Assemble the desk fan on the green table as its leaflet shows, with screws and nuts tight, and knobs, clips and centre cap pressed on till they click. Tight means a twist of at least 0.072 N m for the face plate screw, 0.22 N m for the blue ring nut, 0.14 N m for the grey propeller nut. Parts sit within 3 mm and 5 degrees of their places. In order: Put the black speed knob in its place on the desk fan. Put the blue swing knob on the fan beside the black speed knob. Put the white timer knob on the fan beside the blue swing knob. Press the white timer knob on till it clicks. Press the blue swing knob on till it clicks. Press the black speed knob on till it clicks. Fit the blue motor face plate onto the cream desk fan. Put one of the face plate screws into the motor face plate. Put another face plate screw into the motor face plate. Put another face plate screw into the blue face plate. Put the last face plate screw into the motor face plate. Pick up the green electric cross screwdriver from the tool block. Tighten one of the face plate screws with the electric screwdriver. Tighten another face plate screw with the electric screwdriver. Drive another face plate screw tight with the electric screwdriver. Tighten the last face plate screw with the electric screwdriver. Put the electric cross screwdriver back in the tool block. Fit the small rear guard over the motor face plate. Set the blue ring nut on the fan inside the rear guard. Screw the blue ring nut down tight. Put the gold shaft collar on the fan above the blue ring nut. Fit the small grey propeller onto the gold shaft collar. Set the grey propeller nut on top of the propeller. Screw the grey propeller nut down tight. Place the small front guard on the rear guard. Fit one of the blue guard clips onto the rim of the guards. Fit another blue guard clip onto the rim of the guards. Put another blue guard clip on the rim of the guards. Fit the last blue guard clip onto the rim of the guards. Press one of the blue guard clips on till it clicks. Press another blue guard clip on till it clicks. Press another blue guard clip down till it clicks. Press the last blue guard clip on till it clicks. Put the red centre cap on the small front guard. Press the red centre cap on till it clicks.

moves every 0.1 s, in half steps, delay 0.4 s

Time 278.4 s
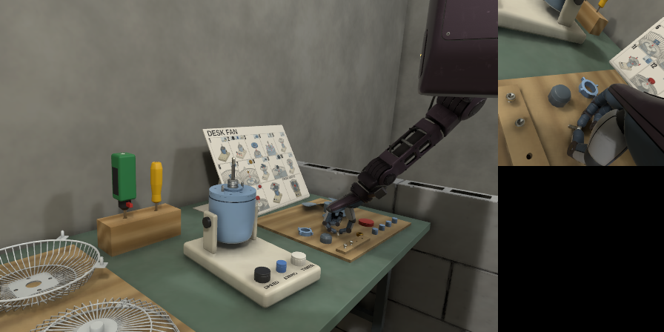C511 R568585465498600493402499522000t515529590i515547592m505536559r492534553l482533548e639494463

R512494477543498493500
R512494477542498491500
R512496477542498491500
R515494479542498491500
R515494479543498493500
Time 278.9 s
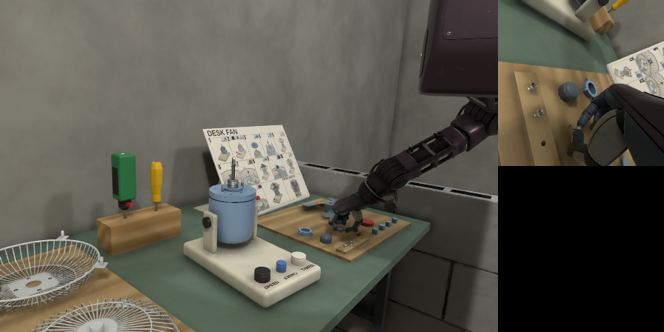C511 R572583463504596527402498520000t515529590i515547592m505536559r492534553l482533548e648502449

R513496479543498493500
R511498480542498491500
R510500483542498491500
R507504486540498492500
R502508490536498493500
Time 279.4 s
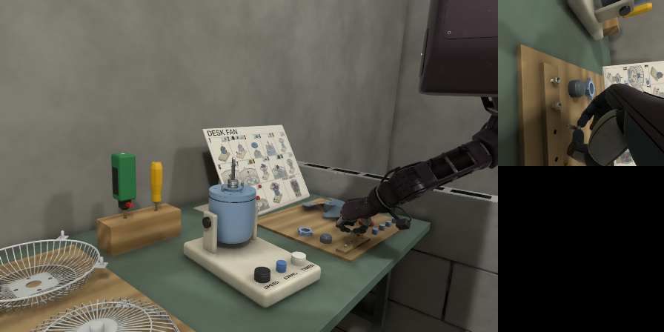C511 R576581459509581558402498518000t515529590i515547592m505536559r492534553l482533548e651509432

R500508496530498494500
R498508496524498494500
hold
R497502499506500499500
hold
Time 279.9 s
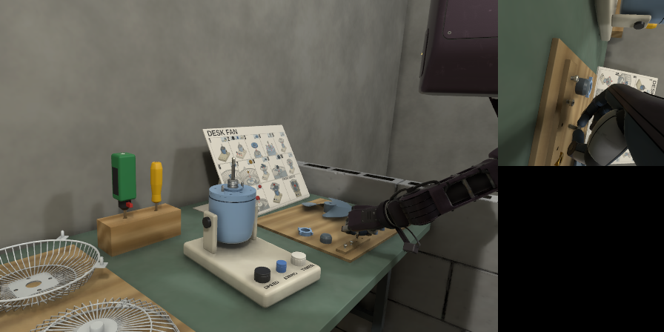C511 R577581457513559579401499516000t515529590i515547592m505536559r492534553l482533548e650515419

R497500499500500500500
hold
hold
hold
R498502501505500502500
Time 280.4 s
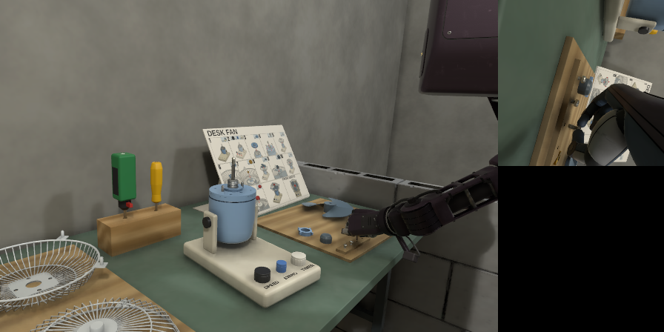C511 R577581457513554583401500516000t515529590i515547592m505536559r492534553l482533548e649516417

R500502500509500505500
R500504500512500508500
R500504500512500508500
hold
R497500499
hold
